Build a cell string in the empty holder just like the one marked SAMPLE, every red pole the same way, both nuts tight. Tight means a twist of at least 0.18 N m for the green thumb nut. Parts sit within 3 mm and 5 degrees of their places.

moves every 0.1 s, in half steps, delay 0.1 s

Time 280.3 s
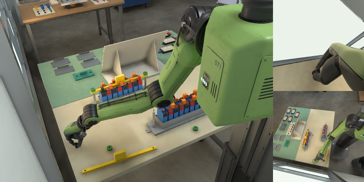C537 R422703435500600501405499533003t515533624i516559625m506544567r490541558e517637435

R502404498506502501500
R502394498506504501500
R500390496506504501500m500501498r500501499
R520406500506504501500
R557430507504506504500
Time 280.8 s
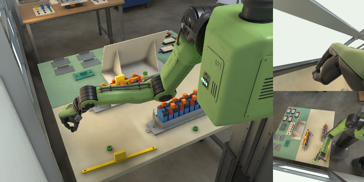C537 R423676435497600506407495535003t515533624i516559625m507544563r490542556e519635442

R588462516503506506500
R602484523499506508500
R609498526499504506500
R607504528496502504500
R603504529496502502500
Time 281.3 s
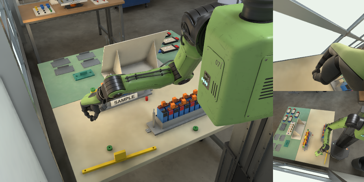C537 R447668440492599507409489540004t515533624i516559625m507545563r490542556e537629460

R601504529494500499500
R591502528494500497500
R581502525493498493500
R564504520493498491500
R549504514495500490500
